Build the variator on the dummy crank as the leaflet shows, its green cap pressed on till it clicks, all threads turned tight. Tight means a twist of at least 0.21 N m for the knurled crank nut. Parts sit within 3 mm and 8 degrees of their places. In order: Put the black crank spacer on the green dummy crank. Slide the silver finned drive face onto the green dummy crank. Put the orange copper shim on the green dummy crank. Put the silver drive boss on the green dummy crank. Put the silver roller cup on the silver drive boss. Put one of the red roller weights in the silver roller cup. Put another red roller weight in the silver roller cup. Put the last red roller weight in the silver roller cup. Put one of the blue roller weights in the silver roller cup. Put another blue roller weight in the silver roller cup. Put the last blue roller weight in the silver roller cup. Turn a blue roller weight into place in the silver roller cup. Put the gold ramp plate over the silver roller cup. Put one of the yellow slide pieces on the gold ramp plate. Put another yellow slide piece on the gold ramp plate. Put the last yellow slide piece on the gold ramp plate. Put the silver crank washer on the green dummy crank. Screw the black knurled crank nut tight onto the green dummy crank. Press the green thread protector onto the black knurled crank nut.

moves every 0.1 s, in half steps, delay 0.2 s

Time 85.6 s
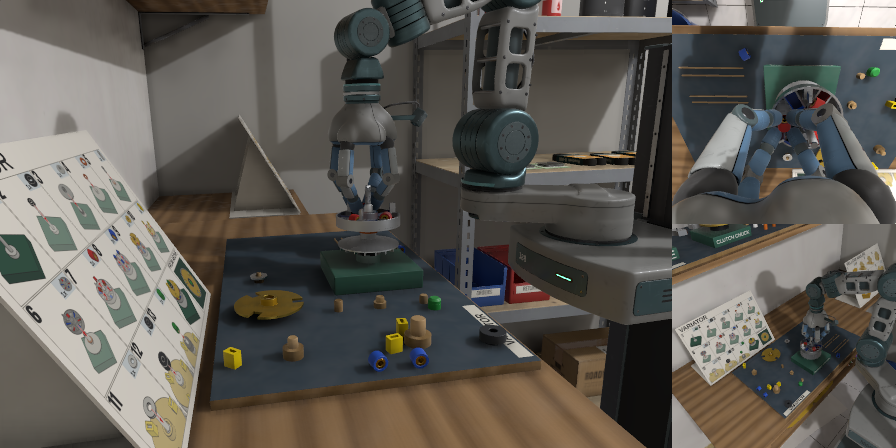C513 R508538455500600500445500416017t500483658i518500658m500519658r482500658e572450478

hold
hold
Rt500498500m500502500
Rt500497501i502500500
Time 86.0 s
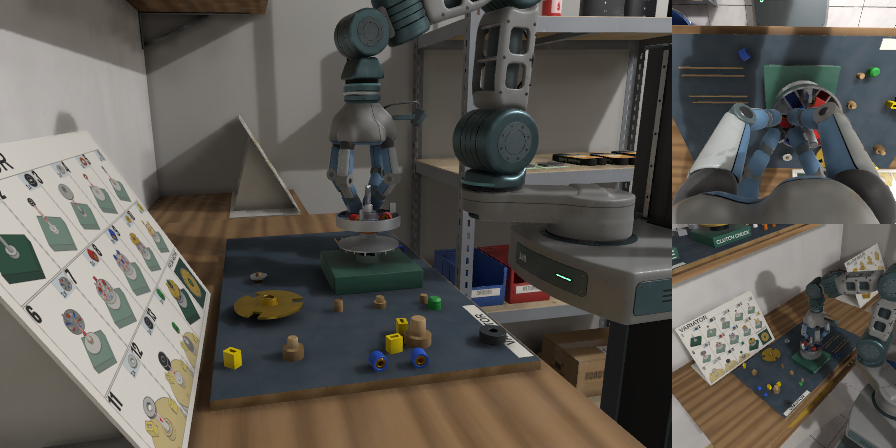C513 R508538455500600500445500416020t500482658i520500657m500521658r480500657e572450478

Rr498500500
Rm500502501
R500492500t500492500i506500500m500506500r495500500
R500478500t500491500i507500500m500507500
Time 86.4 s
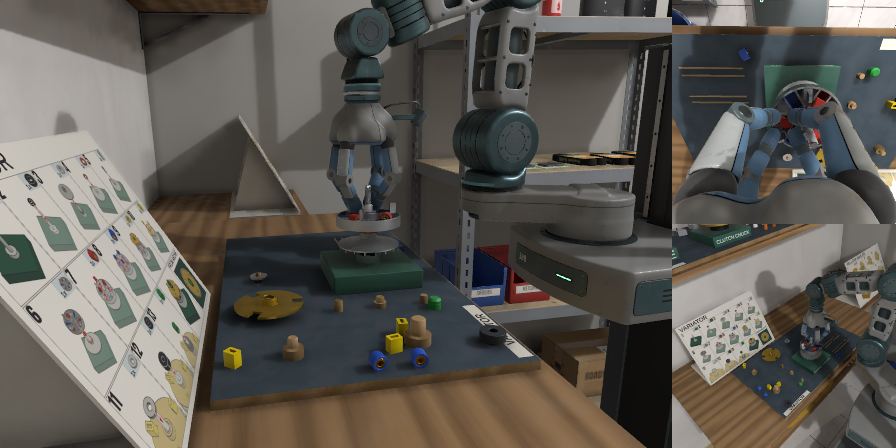C513 R508538455500600500445500416022t500481658i520500657m500521657r479500657e572450478

R501456497t500495500i503500500m500503500r498500500
R501432493t500501500m500499500
R504434470i498500500r501500500
R510458432500502500500m500498500
